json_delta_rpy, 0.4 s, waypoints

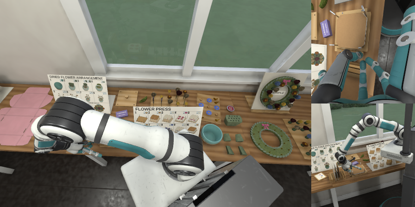R 447 344 119, 5 -51 -86, -5 86 -51, 12, tips 0 -14 146, 113 -37 129, 9 11 146, -9 12 147, -111 -36 131. Base. Camera 4 153 942, 49 -30 -82, -52 -86 0

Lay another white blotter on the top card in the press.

{"arm": {"position": {"x": 92.0, "y": 38.4, "z": 78.4}, "rotation": {"roll": 20.2, "pitch": 3.7, "yaw": -18.6}, "thumb": {"thumb_x": 0.0, "thumb_y": 0.5, "thumb_z": -0.4}, "index": {"index_x": -0.4, "index_y": 0.5, "index_z": 0.3}, "middle": {"middle_x": 0.1, "middle_y": 0.0, "middle_z": 0.0}, "ring": {"ring_x": 0.1, "ring_y": 0.6, "ring_z": -0.2}, "little": {"little_x": -3.1, "little_y": -0.9, "little_z": -3.2}}, "base": {"forward": 0.1, "left": 0.1, "turn_left": 0.0}}
